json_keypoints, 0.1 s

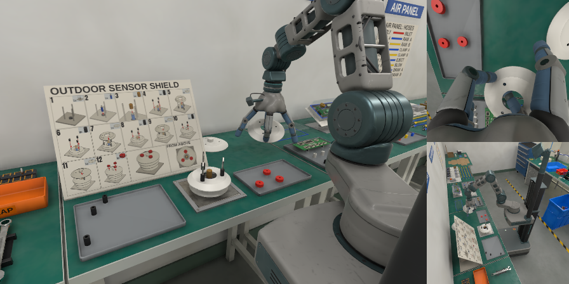R 560 -81 89, -2 1 -100, 86 -51 -2, 15, tips 0 -16 154, 99 0 155, 0 18 155, -99 0 155. Base. Camera -136 396 411, 85 -34 -40, -35 -94 5
{"arm": {"points": [562.8, -81.7, 208.7, 545.6, -72.1, 89.0, 575.3, -90.0, 88.3], "thumb": [0.0, -15.9, 154.2], "index": [98.8, 0.0, 155.0], "middle": [0.0, 17.8, 155.3], "ring": [-98.8, 0.0, 155.0]}, "base": [0.0, 0.0, 0.000]}

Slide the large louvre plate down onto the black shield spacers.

{"arm": {"points": [543.2, -43.0, 227.6, 525.1, -36.7, 108.7, 543.1, -46.2, 107.2], "thumb": [0.0, -9.9, 151.1], "index": [97.2, 0.0, 155.6], "middle": [0.0, 2.8, 146.3], "ring": [-97.2, 0.0, 155.6]}}
